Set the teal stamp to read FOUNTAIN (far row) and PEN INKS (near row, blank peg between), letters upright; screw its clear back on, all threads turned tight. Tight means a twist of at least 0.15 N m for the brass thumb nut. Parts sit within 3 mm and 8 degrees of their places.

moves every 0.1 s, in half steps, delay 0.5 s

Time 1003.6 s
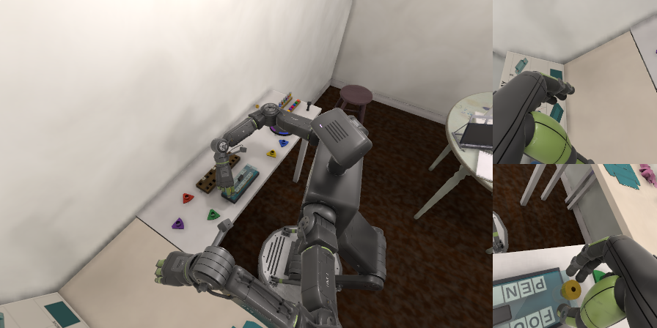C551 R480755424501600501521501402036t515522624i524572625m506572625r490539563l479539557e527700491 L462677303500600499595500468096t515512623i521394624m504394625r487393622l472396602e542670270

R501498502501382502500
R501498502501382502500e492466450
R503498501502382503500
R504498502501382502500
R504498502503384501500e503486512
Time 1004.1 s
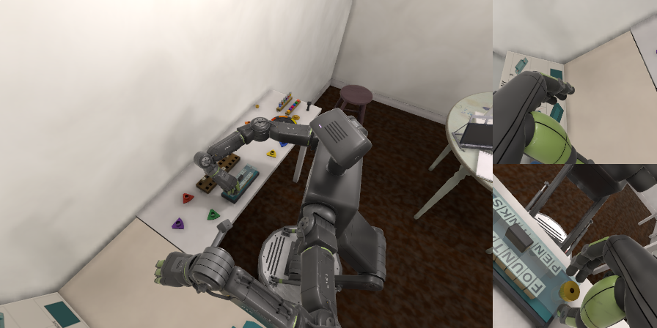C551 R481755423499600500598501479036t515521624i524572625m506572626r490540566l478539559e515700466 L461677303500600499595500468096t515512623i521394624m504394625r487393622l472396602e542670270

R501498502501384502500e505498530
R500498500500384500500e507502541
R501496502500384500500e511494550
R501496502501384502500
R501496502499384503500
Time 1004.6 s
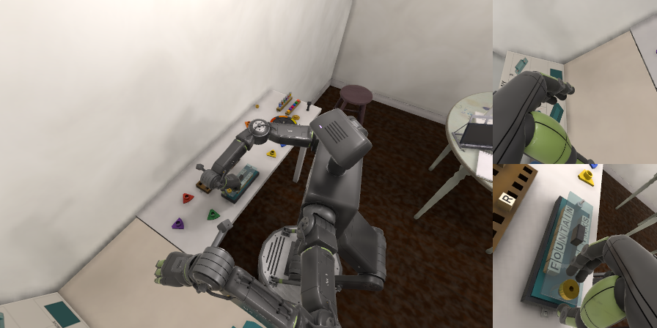C551 R481755423499600499563501577036t515521624i524572625m506572626r490540566l478539560e514692457 L462677303500600499595500468096t515512623i521394624m504394625r487393622l472396602e542670270

R503498501500382500500
R503498501500382500500t500505500i500496500m500495500
R501498502501384502500
R501498502501392502500i500496500m500494500
R502498503500404500500t500504500i500496500m500494500
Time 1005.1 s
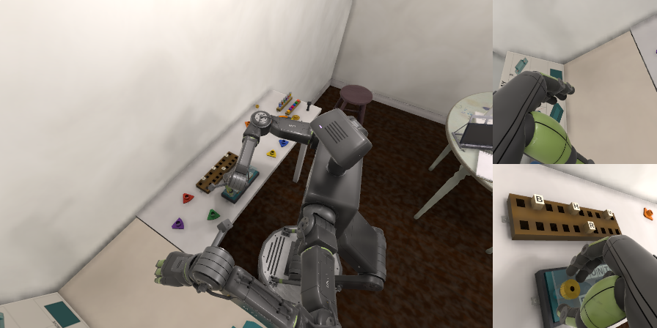C551 R480755423500600499461501592036t515521624i524572625m506572626r490540566l478539560e516690469 L462677303500600499595500468096t515512623i521394624m504394625r487393622l472396602e542670270

R501496502498430501500i500496500m500494500
R499498503498466501500t500503500i500496500m500494499
Rt500504500i500496500m500500499
R501498502t500499500i500496500
Ri500496500m500501500
